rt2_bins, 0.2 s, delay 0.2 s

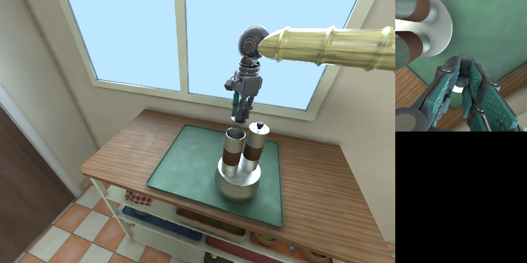R 677 -59 272, 1 0 -100, 91 42 1, 16. Base. Camera 136 13 602, 77 12 -62, 16 -99 0

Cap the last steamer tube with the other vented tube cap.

0 97 134 149 128 128 128 255 128 128 128
